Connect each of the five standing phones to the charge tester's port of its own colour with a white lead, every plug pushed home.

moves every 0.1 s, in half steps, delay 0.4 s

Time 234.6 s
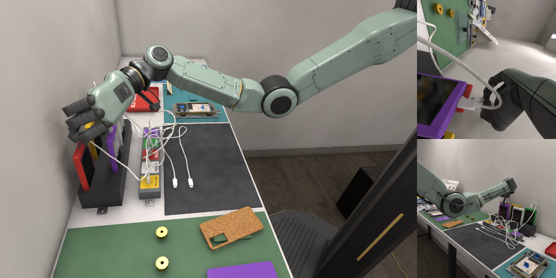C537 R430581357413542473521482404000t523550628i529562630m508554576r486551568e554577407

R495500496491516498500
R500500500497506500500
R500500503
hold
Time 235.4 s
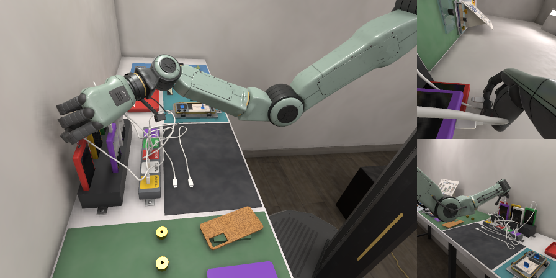C537 R428581357411543485501469405000t523550628i529562630m508554576r486551568e559582404

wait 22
R500500500
R500504500
R502508501
R503508500
R500506500
R500504500
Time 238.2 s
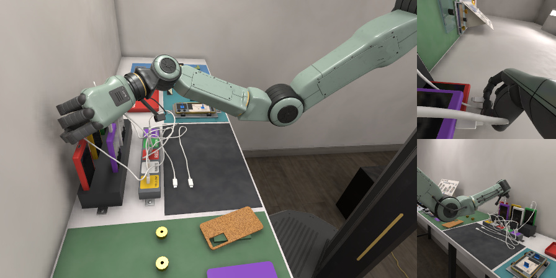C537 R428581356411543485501470405000t523550628i529562630m508554576r486551568e559582404

hold
R500504500
hold
hold
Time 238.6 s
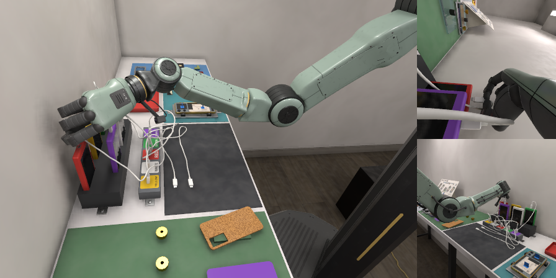C537 R428583356411543485501470405000t523550628i529562630m508554576r486551568e559583404

hold
hold
R500500500
R500498500
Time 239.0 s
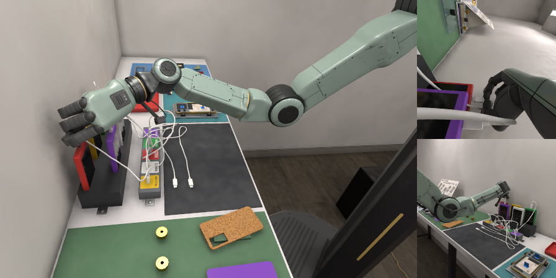C537 R428583356411543485501469405000t523550628i529562630m508554576r486551568e559583404

hold
R498498499
hold
R498502499
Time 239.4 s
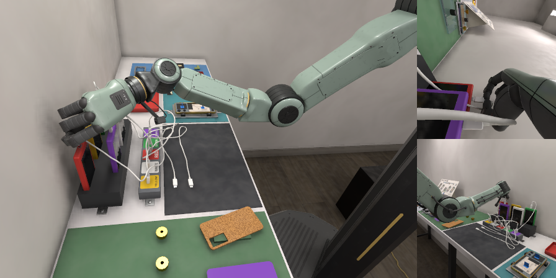C537 R428583356411543485501470405000t523550628i529562630m508554576r486551568e559583404

hold
R500502500
R500502500
hold
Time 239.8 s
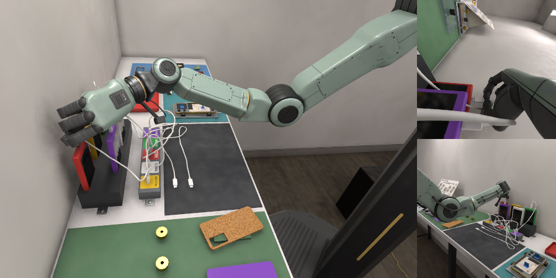C537 R428583356411543485501470405000t523550628i529562629m508554576r486551568e559582404

hold
R500500500
R500498500
hold
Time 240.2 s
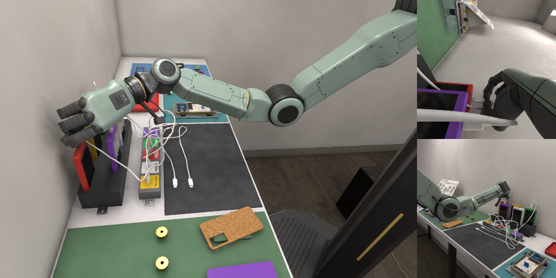C537 R428583356411543485501470405000t523550628i529562629m508554576r486551568e559582404

R498498499
R498500499
hold
R500502500
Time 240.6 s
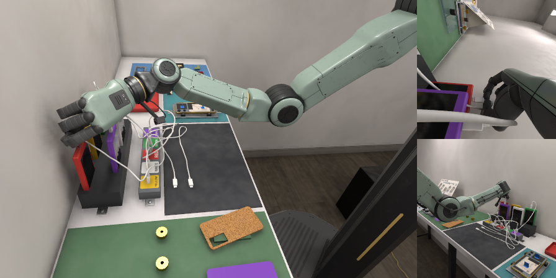C537 R428583356411543485501470405000t523550628i529562629m508554576r486551568e559582404

hold
R500502500
hold
hold
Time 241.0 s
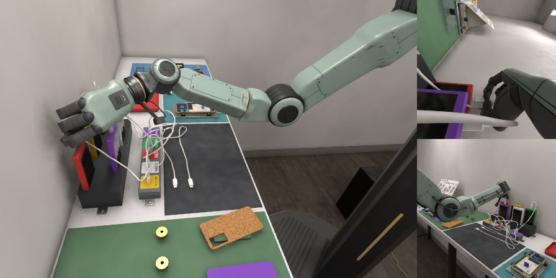C537 R427583356411543485501470405000t523550628i529562629m508554576r486551568e559582404

R502502501
R503502503
R503502503
R503502503
R503504503
R503504503
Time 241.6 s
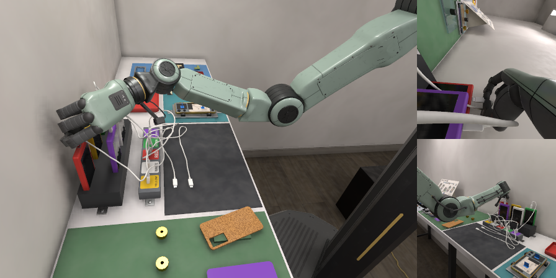C537 R428583356411543485501470405000t523550628i529562629m508554576r486551568e559582404

hold
hold
hold
R502504501
